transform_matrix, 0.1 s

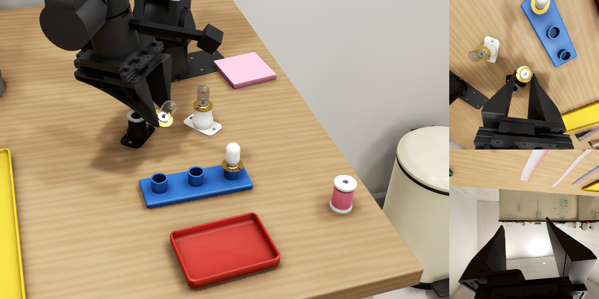R 281 -300 128, 84 2 -55, -14 98 -17, 75. L 252 209 69, 6 15 -99, 57 -82 -9, 27. Camera 907 -44 572, -69 37 -63, 45 89 3
right matrix: -0.530 -0.140 0.836 0.281 -0.219 0.975 0.024 -0.300 -0.819 -0.171 -0.548 0.128; gripper: 0.075
left matrix: 0.822 0.566 0.064 0.252 0.553 -0.819 0.150 0.209 0.138 -0.088 -0.987 0.069; gripper: 0.027

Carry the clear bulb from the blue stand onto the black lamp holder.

left matrix: 0.858 0.466 0.217 0.246 0.428 -0.882 0.198 0.206 0.283 -0.077 -0.956 0.076; gripper: 0.026
